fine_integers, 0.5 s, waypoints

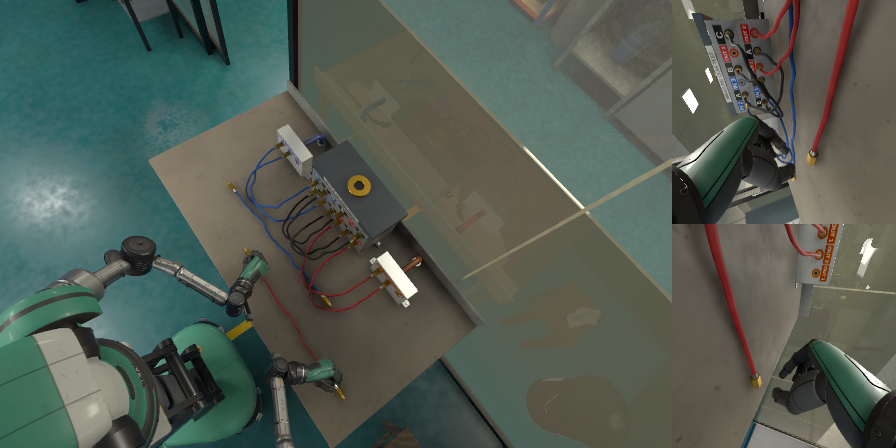R 494 -315 62, 9 -80 -59, 99 10 1, 7, tips 15 31 124, 15 62 125, 6 44 74, -10 40 66, -22 39 59. L 492 188 62, 8 81 -58, -99 10 0, 6, tips 15 -32 124, 15 -62 125, 6 -44 74, -10 -41 66, -22 -39 60. Base. Camera 428 -212 1354, 28 24 -93, 81 -58 9
49397,-31486,6224,15587,17216,-7847,662,1493,3126,12428,1546,6226,12548,637,4350,7406,-1005,4041,6602,-2173,3919,5921,49223,18829,6245,-15514,17225,8016,578,1489,-3192,12404,1542,-6189,12492,617,-4352,7421,-1020,-4072,6600,-2158,-3914,5991,0,0,0

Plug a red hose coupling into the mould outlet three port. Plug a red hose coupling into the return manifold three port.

49837,-31777,1265,15531,17154,-7903,615,1502,3133,12429,1520,6210,12552,630,4345,7395,-1007,4046,6574,-2149,3920,5922,49554,19489,1190,-15658,17218,7988,617,1482,-3196,12407,1527,-6176,12490,570,-4373,7348,-1023,-4075,6616,-2129,-3916,5992,-7,-10,-2
